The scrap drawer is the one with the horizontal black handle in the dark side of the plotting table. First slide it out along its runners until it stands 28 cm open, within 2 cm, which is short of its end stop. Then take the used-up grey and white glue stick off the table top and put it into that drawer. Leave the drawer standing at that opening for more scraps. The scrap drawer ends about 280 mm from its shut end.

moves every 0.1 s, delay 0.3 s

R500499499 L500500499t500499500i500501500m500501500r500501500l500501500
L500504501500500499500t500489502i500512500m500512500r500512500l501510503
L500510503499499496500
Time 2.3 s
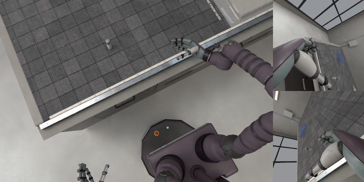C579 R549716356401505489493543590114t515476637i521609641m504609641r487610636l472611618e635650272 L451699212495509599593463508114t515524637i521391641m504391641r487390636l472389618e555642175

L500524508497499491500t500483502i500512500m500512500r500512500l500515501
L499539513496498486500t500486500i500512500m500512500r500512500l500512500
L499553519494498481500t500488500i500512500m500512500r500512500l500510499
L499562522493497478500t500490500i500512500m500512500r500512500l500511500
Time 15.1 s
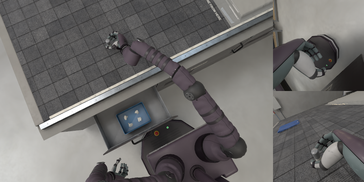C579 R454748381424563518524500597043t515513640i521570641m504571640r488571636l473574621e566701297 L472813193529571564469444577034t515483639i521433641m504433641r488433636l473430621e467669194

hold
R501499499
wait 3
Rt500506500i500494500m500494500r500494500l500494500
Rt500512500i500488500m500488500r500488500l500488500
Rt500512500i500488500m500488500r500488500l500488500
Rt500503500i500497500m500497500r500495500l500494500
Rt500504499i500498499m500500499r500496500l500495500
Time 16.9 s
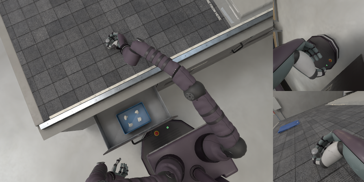C579 R454746381424562519524500597019t515526639i521560641m504560640r487555636l473558621e566700296 L472813193530571564469444577034t515483639i521433641m504433641r488433636l473430621e467669194

R510483492e507480494
R506492495e503490496
hold
hold
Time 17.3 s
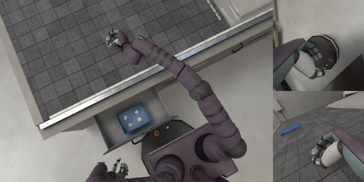C579 R457734378424562519524500597019t515525639i522559641m504559640r488554636l473557621e571689294 L472813193530571564469444577034t515483639i521433641m504433641r488433636l473430621e467669194

hold
R501498493500499500500
R500497484500498500500
R498497468500495500500
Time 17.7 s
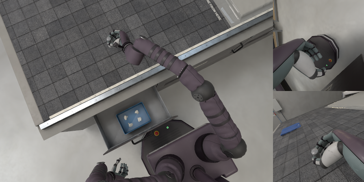C579 R458734377424562519524500597019t515525639i522559641m504559640r488554636l473557621e571688294 L472813193530571564469444577034t515483639i521433641m504433641r488433636l473430621e467669194

R497496455500492500500
R495496442500489499500
R495496436500488499500
R494496432500488499500
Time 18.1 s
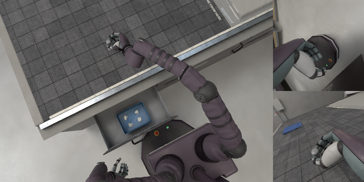C579 R457733371424562516520500598019t515525639i522559641m504559640r488554636l473557621e572684292 L472813193530571564469444577034t515483639i521433641m504433641r488433636l473430621e467669194

R495497432499488500500
R494496432499488500500
R494497433499488499500e505477477
R494496432500487499500e503479476
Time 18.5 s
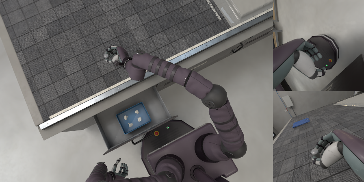C579 R455732345422563504505499600019t515525639i522559641m504559640r488554636l473557621e577670283 L472813193530571564469444577034t515483639i521433641m504433641r488433636l473430621e467669194

R494496432500487499500e503481477
R494496432500488500500e504484480
R494496432500488500500m500495498e503486481
R494496432500488500500e502487482
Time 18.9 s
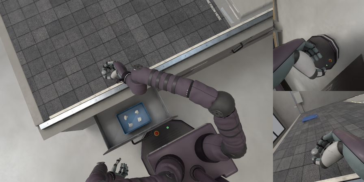C579 R453731324423563494492500600019t515525639i522559641m504559640r488554636l473557621e578664277 L472813193530571564469444577034t515483639i521433641m504433641r488433636l473430621e467669194

R494497432500487499500e501489482
R494497432500487499500
R494498432500488499500
R494501432500488500500
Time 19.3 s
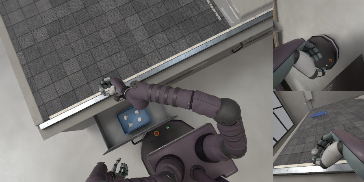C579 R451730297425563481476500597019t515525639i522559641m504559640r488554636l473557621e580657268 L472813193530571564469444577034t515483639i521433641m504433641r488433636l473430621e467669194

R494506433499488500500
R495516435499487500500
R496526440500488499500
R499537449500488499500
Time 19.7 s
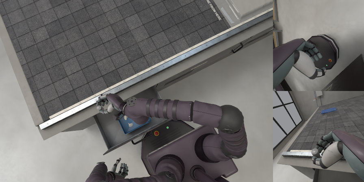C579 R449730276428564472464500593019t515525639i522559641m504559640r488554636l473557621e579655263 L472813193530571564469444577034t515483639i521433641m504433641r488433636l473430621e467669194

R501548458500489499500
R502557471500488500500
R503563482500488500500
R503565490500488501500
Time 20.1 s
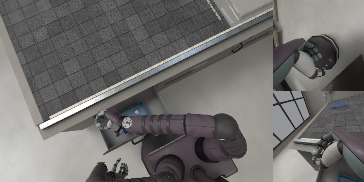C579 R448742253435565460449501586019t515525639i522559641m504559640r488554636l473557621e572656254 L472813193529571564469444577034t515483639i521433641m504433641r488433636l473430621e467669194

R504565494500488501500
R504566498500491501500
R503567502500494501500
R501567507500497501500
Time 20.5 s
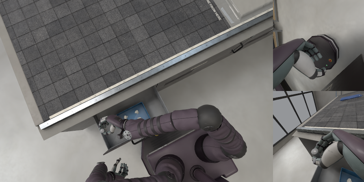C579 R449762248441565452438501578019t515525639i522559641m504559640r488554636l473557621e566665264 L472813193529571564469444577034t515483639i521433641m504433641r488433636l473430621e467669194

R499567512
R496563518
R494558522500500500500
R494551522
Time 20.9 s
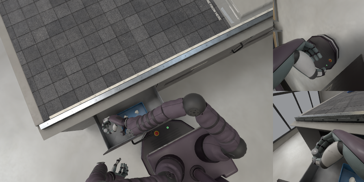C579 R449789249444565448432501573019t515525639i522559641m504559640r488554636l473557621e557689281 L472813193529571564469444577034t515483639i521433641m504433641r488433636l473430621e467669194

R495545517
R498537511i499492497m501495497
R499530506
R500521503
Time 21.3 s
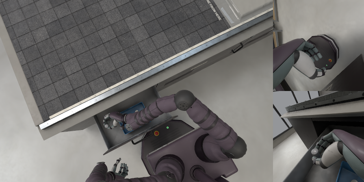C579 R447808256445565447432501573019t515525639i522559641m504559640r488554636l473557621e554706287 L472813193529571564469444577034t515483639i521433641m504433641r488433636l473430621e467669194

R501514501
hold
hold
hold
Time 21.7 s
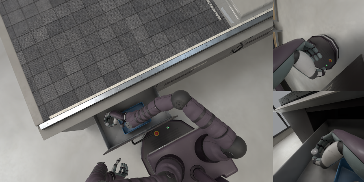C579 R446817258445565447432501573019t515525639i521559640m505559640r488554636l473557621e553714288 L472813193529571564469444577034t515483639i521433641m504433641r488433636l473430621e467669194

hold
R501500500
R501502500
R501504500
R501504500
R501504500
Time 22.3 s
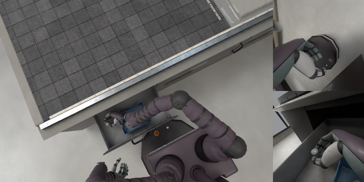C579 R446818258444565448432501573019t515525639i521559640m505559640r488554636l473557621e553715288 L472813193530571564469444577034t515483639i521433641m504433641r488433636l473430621e467669194

R501504499
R501505499
R501499500
hold
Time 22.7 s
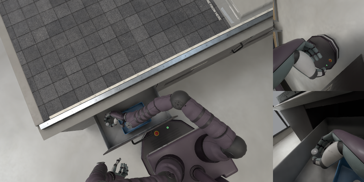C579 R446820258444565448432501573019t515525639i521559640m505559639r488554636l473557621e553717288 L472813193530571564469444577034t515483639i521433641m504433641r488433636l473430621e467669194

hold
R501499499
hold
hold
